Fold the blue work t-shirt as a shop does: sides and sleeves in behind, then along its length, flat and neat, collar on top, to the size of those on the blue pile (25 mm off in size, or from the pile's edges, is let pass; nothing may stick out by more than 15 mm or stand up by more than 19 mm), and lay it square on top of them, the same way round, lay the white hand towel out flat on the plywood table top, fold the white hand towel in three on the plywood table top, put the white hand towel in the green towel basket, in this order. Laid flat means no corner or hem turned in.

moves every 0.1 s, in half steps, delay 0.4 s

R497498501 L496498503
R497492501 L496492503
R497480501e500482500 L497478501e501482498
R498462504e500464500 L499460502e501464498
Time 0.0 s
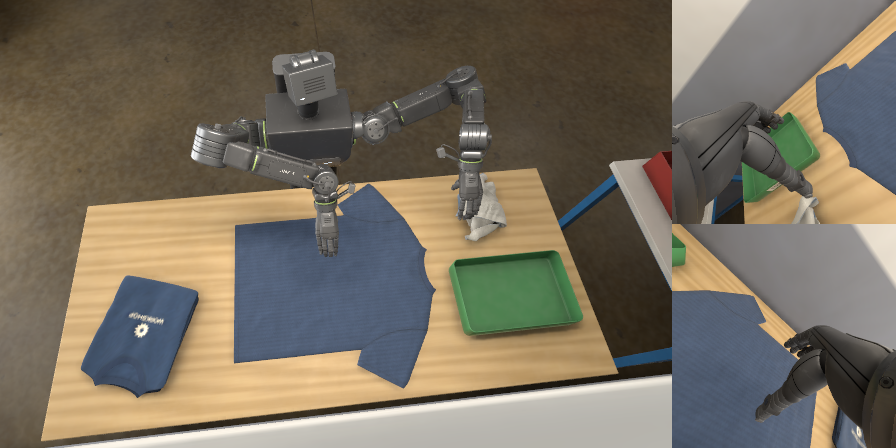C564 R504764366500600500509500400081t513490603i518589604m503590605r489590602l476588586e429695399 L596746386500600500490500600081t513510603i518411604m503410605r489410602l476412586e608724480

R498446504e500450500 L499446502e501450498
R498440504e500446500 L498442504e501446498
R497446501e501448498 L496446503e501448498
R497462501e504456497 L496460503e502456501
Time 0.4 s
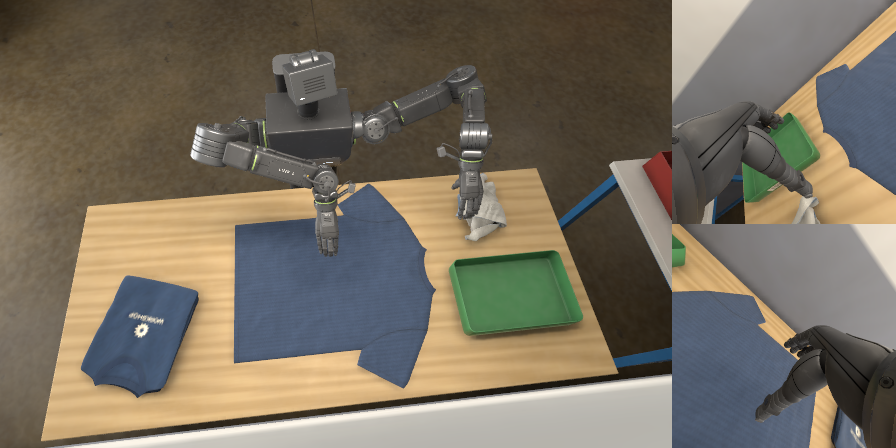C564 R504761366500600500509500400081t513490603i518589604m503590605r489590602l476588586e429693399 L596743386500600500490500600081t513510603i518411604m503410605r489410602l476412586e607722480

hold
hold
hold
hold
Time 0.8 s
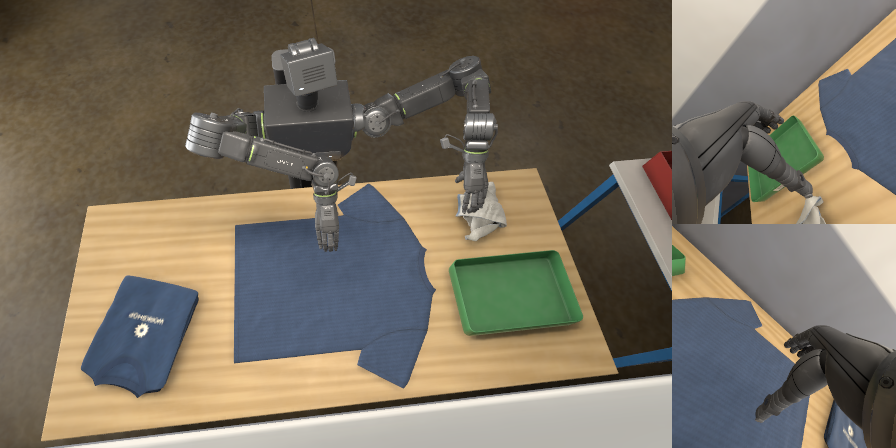C564 R504752366500600500509500400081t513490603i518589604m503590605r489590602l476588586e429684399 L596734386500600500490500600081t513510603i518411604m503410605r489410602l476412586e607713480

B503498500
B513493500
R496498500 B527485500
B538478500
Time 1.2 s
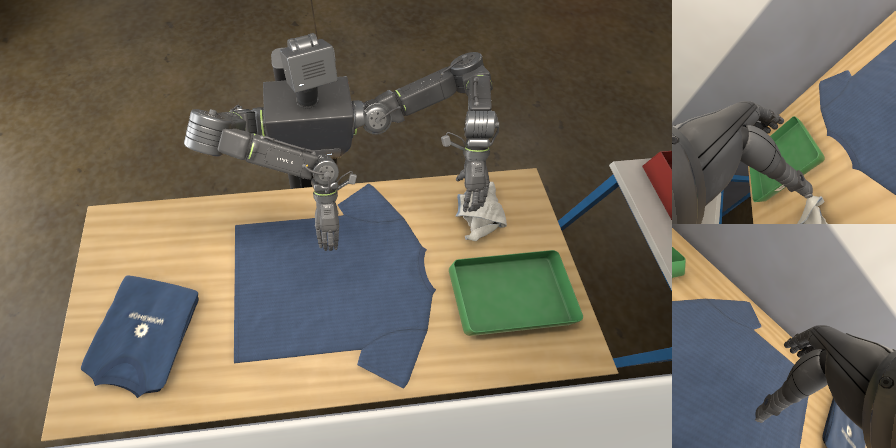C564 R504751366500600500509500400081t513490603i518589604m503590605r489590602l476588586e429683399 L596734386500600500491500600081t513510603i518411604m503410605r489410602l476412586e608712480

B544474500
B543474500
B536479501
B523487501
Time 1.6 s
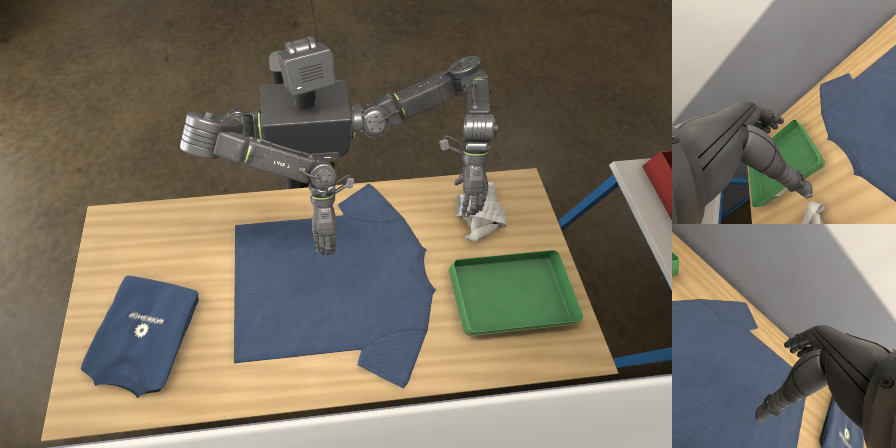C564 R499751357500600500509500400081t513490603i518589604m503590605r489590602l476588586e424683389 L592734378500600500490500600081t513510603i518411604m503410605r489410602l476412586e603712469

hold
hold
hold
hold
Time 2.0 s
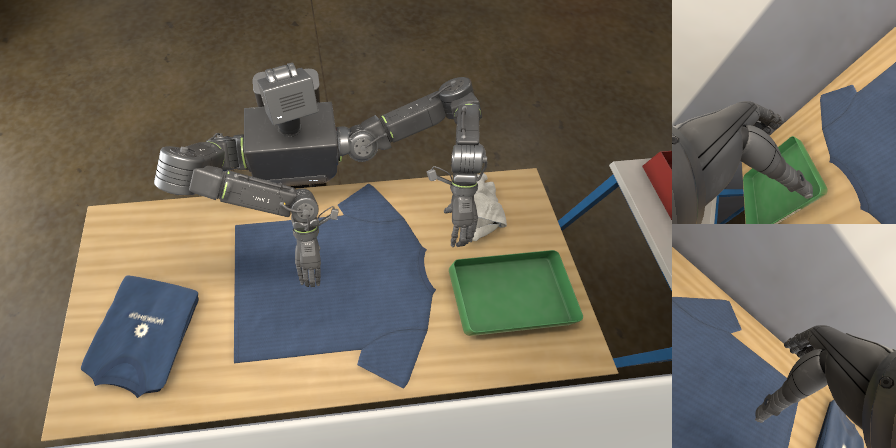C564 R491752338500600501510501400081t513490603i518589604m503590605r489590602l476588586e417682373 L583734358500600501490499600081t513510603i518411604m503410605r489410602l476412586e595712454

L494502490
hold
hold
hold
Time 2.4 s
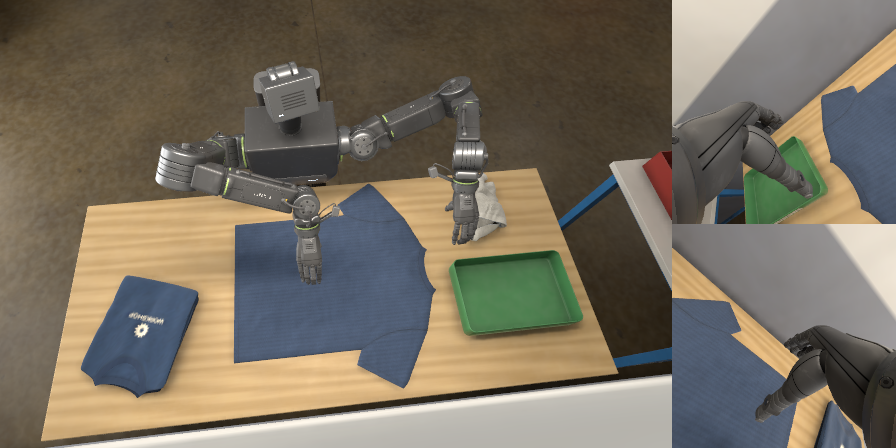C564 R492751341499600500510500400081t513490603i518589604m503590605r489590602l476588586e418683373 L585733362500600500490500600081t513510603i518411604m503410605r489410602l476412586e595712454

hold
hold
hold
hold
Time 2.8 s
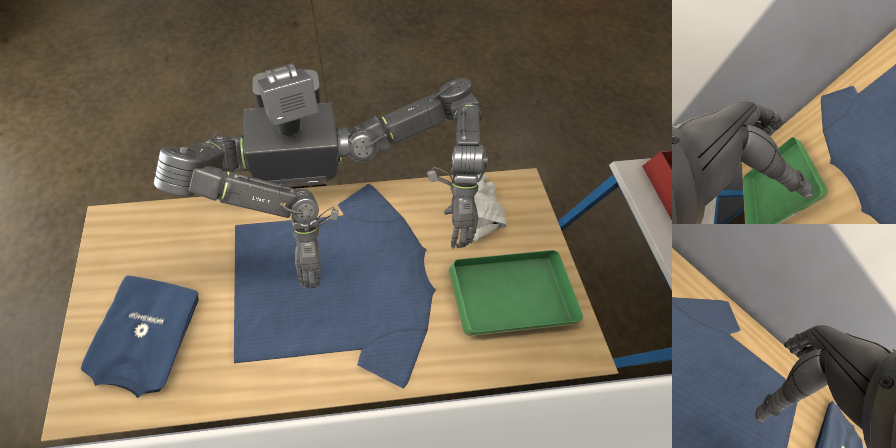C564 R492751339500600500510500400081t513490603i518589604m503590605r489590602l476588586e417683373 L584734360500600500490500600081t513510603i518411604m503410605r489410602l476412586e595712454

L500500500
L508508493497500505500
L523522478493498512500e517538484
L536542458490498519500e529566468
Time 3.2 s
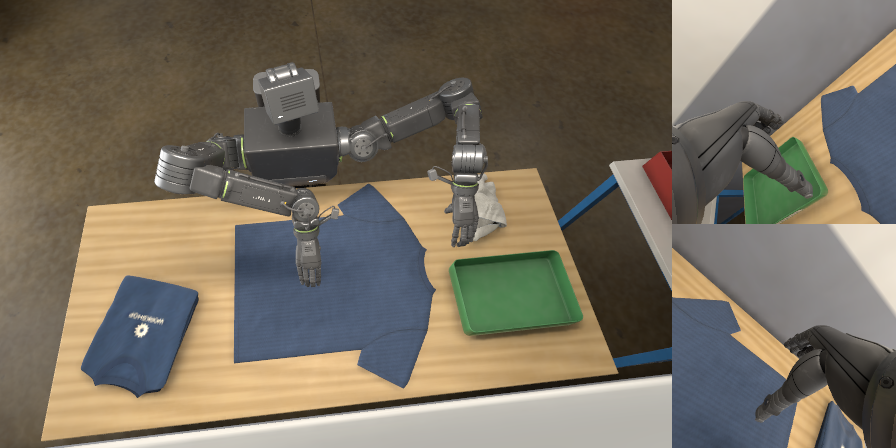C564 R492751339500600500510500400081t513490603i518589604m503590605r489590602l476588586e417683373 L584734360500600500490500600081t513510603i518411604m503410605r489410602l476412586e595712454

L546568434490496524500e534586448
L546598409489498528500e535606426
L531628385492500528500e529618402
L505654362495506527500e517626378
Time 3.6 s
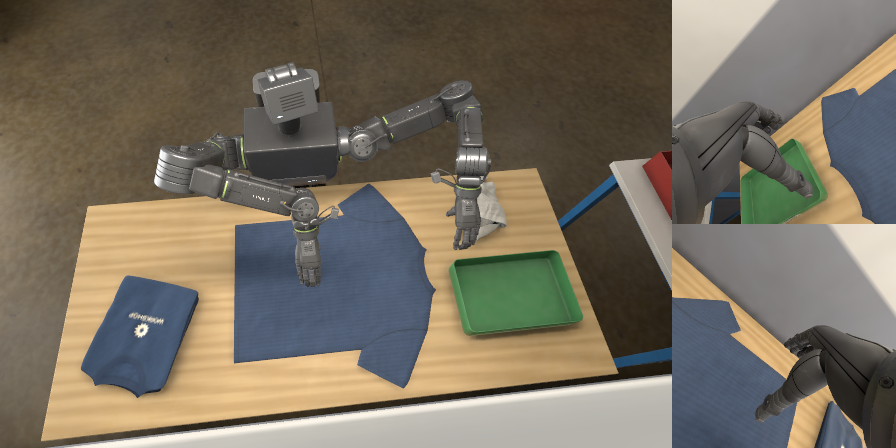C564 R492751339500600500510500400081t513490603i518589604m503590605r489590602l476588586e417683373 L588738355492600496489503599081t513510603i518411604m503410605r489410602l476412586e598717452

L471672346499510520500e500622360
L429680335502516510500e478608337
L389674333504524497500e456592327
L360656337503530486500e436572326
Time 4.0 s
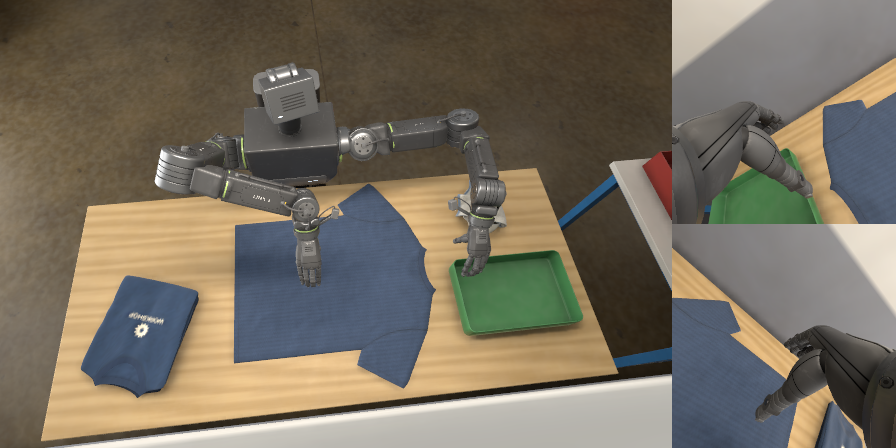C564 R492751339500600500510500400081t513490603i518589604m503590605r489590602l476588586e417683373 L593760335475597493490505599081t513510603i518411604m503410605r489410602l476412586e603736437

L344634354503534477500e421548333
L343608374500534470500e413524348
L356580396495534466500e412510367
L377554417493530467500e418500393
